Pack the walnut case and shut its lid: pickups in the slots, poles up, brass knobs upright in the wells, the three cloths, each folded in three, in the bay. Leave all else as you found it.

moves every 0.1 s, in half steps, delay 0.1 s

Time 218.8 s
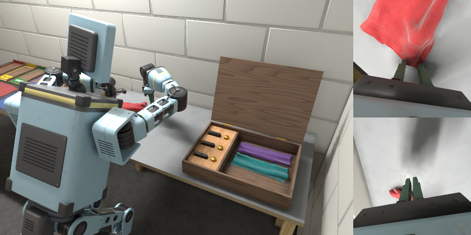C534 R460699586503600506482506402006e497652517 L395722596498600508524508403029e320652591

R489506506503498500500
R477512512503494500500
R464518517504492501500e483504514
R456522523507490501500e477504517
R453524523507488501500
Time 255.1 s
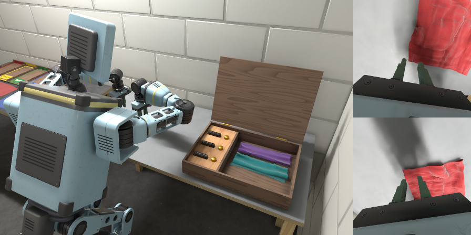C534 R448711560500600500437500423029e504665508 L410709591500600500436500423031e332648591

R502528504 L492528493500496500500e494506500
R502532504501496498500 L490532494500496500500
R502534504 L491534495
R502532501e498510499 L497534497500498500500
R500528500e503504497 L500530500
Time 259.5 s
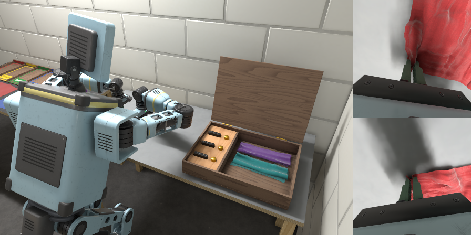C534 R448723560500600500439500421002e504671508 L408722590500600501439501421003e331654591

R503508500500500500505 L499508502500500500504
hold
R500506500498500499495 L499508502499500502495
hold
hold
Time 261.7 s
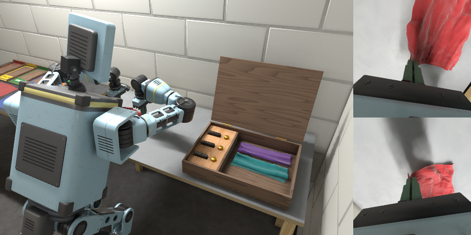C534 R450701559502600503444503417002e506660507 L407701586501600503445503417002e329644590

R505440494504494498500e508442494 L501440487503496497500e501464493
R507440492503494497500e505442494 L501442487501496498500
R505438494503496497500e502444494 L502440489503496500500
R505442494501496498500e504442490 L502442489503496500500
R505440494501496498500e504448490 L502442489504494498500
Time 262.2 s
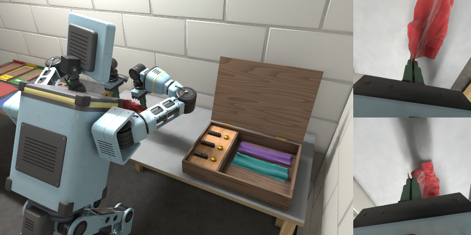C534 R451685557503600506448507415002e507645506 L408685583502600505448506415002e329635589

R505440494504494498500e501456490 L502442489503494497500e501482496
R507442495504494498500e500450484 L502442489503496497500e502468491
R511442496503494497500e498446485 L502442489504496498500
R517444499503492497500 L507442485504492498500
R523446504504488498500e503466481 L512446484501488498500
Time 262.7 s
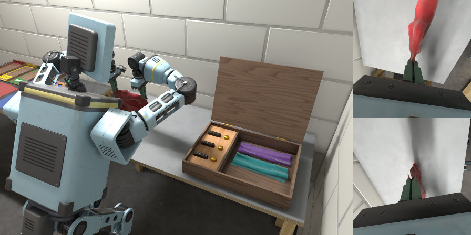C534 R454668556505599509454510412002e507632502 L408669579504599509453510412002e330626586

R530450508503484500500e504460474 L519450485503486500500
R536454510504482498500e505470476 L524450484504484498500
R539456513504482498500e507488482 L527452481504482498500
R541454514504480498500e505492488 L530452481504480498500
R541456514503480497500e505488486 L531454479503480500500
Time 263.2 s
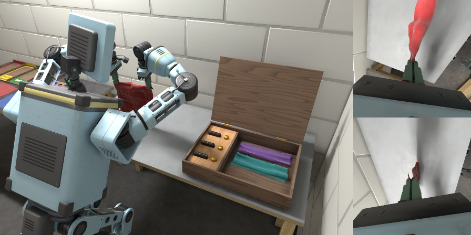C534 R464655559504599513469513406002e509626496 L415655574504599513467513406002e338617582

R541458514503480497500e501486490 L533454481503480500500
R542462516503480500500e502480483 L536458481503480497500
R545468518503480500500e502480483 L539466483503478497500
R548478521503480500500e504494490 L544474486503478500500
R550486525503480500500e503502497 L550482488503480500500
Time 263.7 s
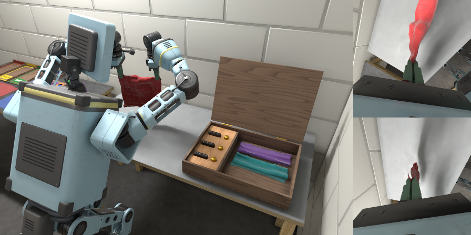C534 R476646563502599516487516402002e509622493 L425645569502599515487515402002e350609575

R553492528501480498500e502506501 L555490492503480500500
R554492529501480498500e500504503 L555492492501478498500
R549494526503480500500 L552494492501480498500
R546496524503482500500 L546496493501482498500
R541496520501484498500 L541496493500484500500
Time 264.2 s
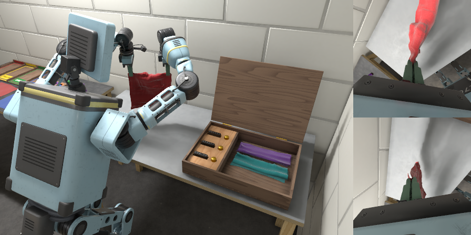C534 R490644570498599517505517402002e509624494 L439643567499599517505517402002e365607567

R535494517501486498500 L536494495500486500500
R528496516501488498500 L531496495503488500500
R524498513500492500500 L525498495503490500500
R519498509500494500500 L520498496500492500500
R515498507500494500500 L515498498500494500500
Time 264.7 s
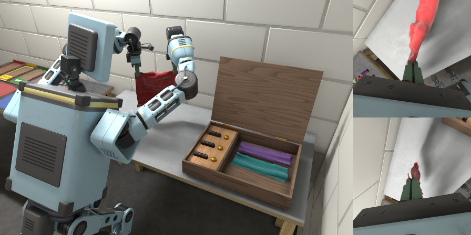C534 R497643573497599517515517403002e508624496 L447642566497599517515517403002e374608561

hold
L503500500
hold
R500498500 L500500500
hold
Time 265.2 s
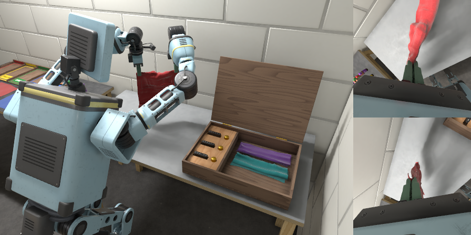C534 R498643574497599517516517403002e508624497 L448642565497598517516518403002e375608560

hold
hold
hold
hold
hold
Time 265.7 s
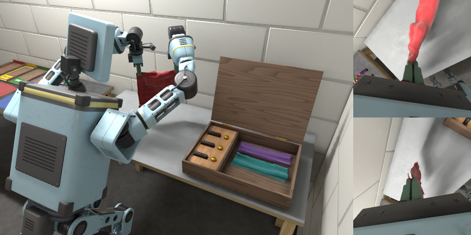C534 R498643574497599517516517403002e508624497 L448642565497598517516518403002e375608560

hold
hold
hold
hold
hold
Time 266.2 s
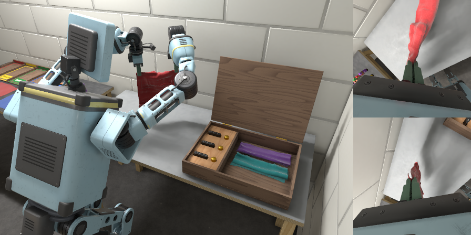C534 R498643574497599517516517403002e508624497 L448642565497598517516518403002e375608560

hold
B500499499
B500496495
B500492490
B501488485
B501483480
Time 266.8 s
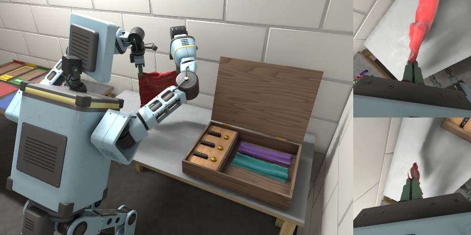C534 R504643569497599517513517402002e511624492 L453642562497598517514517403002e380608559

B501480476
B500477472
B500473468
B501470464
B501468461
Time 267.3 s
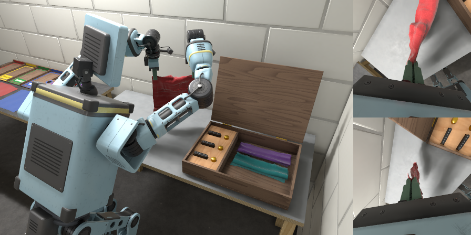C534 R527643549499599517503517402002e526624471 L476642547499598517503517402002e403608552

B500466458
B500464456
B500463455
B501462454
B501462453
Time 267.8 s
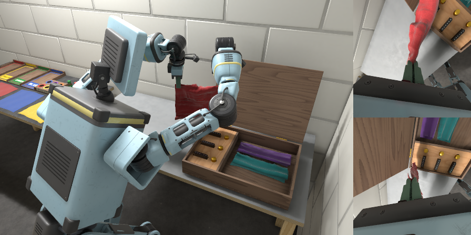C534 R556643514502599517486517402002e542624437 L506642521502598517487518402002e435608538

B500462453
B500462453
B500463455
B500464457
B501466459
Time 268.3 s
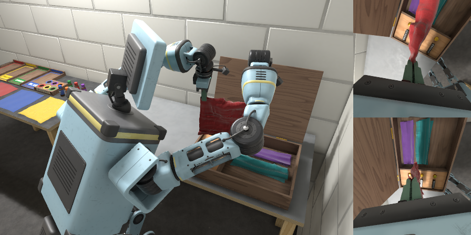C534 R581643473505599516470517406002e553624400 L532642489505598517470518406002e465608517

B501468461
B500471464
R499500502 B500473467
B501476471
B501480475
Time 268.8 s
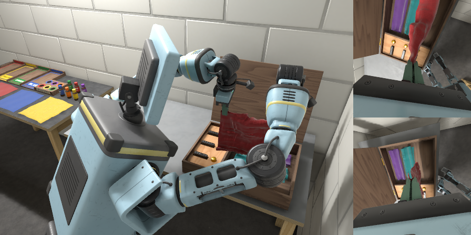C534 R594643439507598516458517411002e558624371 L548642461507598516458518411002e485608499

B501484480
B500488485
B500491489
hold
hold
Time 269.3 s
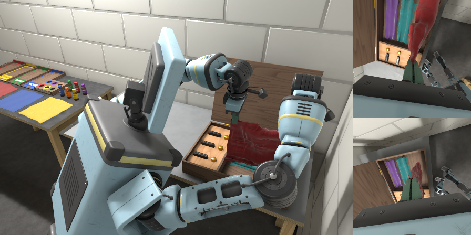C534 R598643425508598515453517413002e558624359 L553642450508598516453518413002e492608490

hold
hold
hold
hold
hold
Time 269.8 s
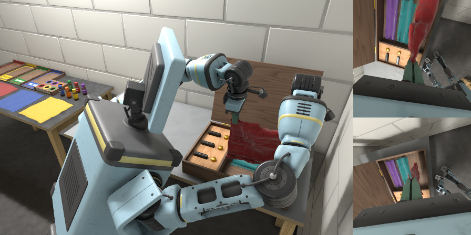C534 R598643426508599515453517413002e558624359 L553642450508598516453518413002e492608491

hold
hold
hold
hold
hold
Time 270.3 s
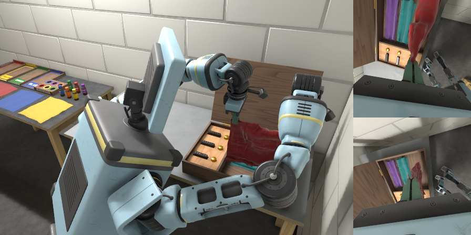C534 R598643426508599515453517413002e558624359 L553642450508598516453518413002e492608491

hold
hold
hold
hold
hold
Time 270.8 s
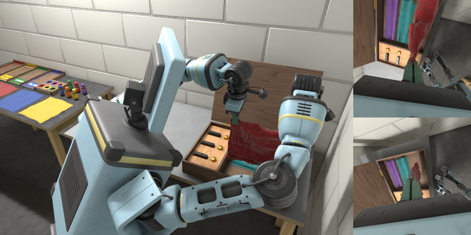C534 R598643426508599515453517413002e558624359 L553642450508598516453518413002e492608491

hold
hold
hold
hold
hold
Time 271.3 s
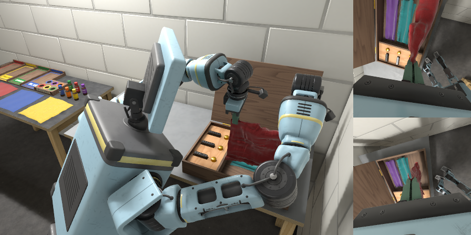C534 R598643426508599515453517413002e558624359 L553642450508598516453518413002e492608491

hold
hold
R500504500 L500504500
R500508500 L501508498
R500514497 L500514497
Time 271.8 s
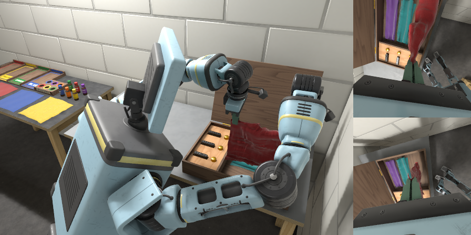C534 R598644426508599515453517413002e558624359 L553643450508598516453518413002e492608491

R501518496 L500516497
R501522496 L501520496
R500524497 L501524496
R500528497 L501530496
R501532496 L501532496
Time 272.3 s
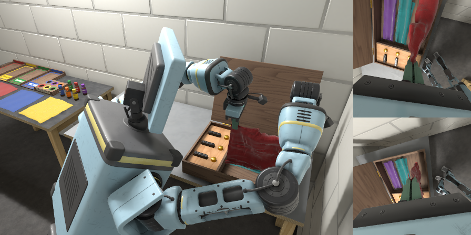C534 R598650425508599515453517413002e559628356 L553649449508598516453518413002e493610492

R502534494 L502534494
R501536496 L502536494
R500536497 L501538493
R500538494 L501536496
R501538496e500512484 L500536497
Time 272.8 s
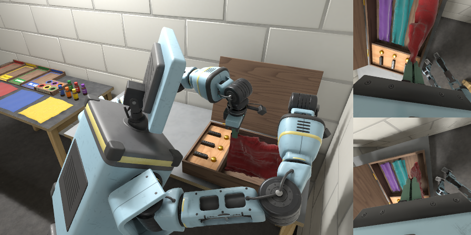C534 R598660424508599515453517413002e560633352 L554659447508598516453518413002e495614494

R500538497 L498536499
R498536499 L497536497
R497536497 L498536496
R500536497 L500536497
R500538497 L500536497
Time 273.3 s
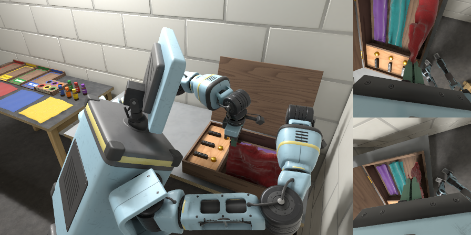C534 R598670423508599515453517413002e560638349 L553668447508598516453518413002e497619496

R498538499 L497538497
R498534499 L498536499
R503528505 L505526507
R508520515 L510518516
R513510525 L512510526
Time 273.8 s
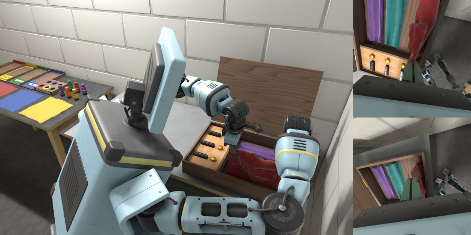C534 R598679424508599515453517413002e561642349 L554677448508598516453518413002e498623498

R516504530 L515504532
R516502533 L516500533
R516502533501500498500 L518500531
R516502533e503490537 L516502533
R516502533 L516502533
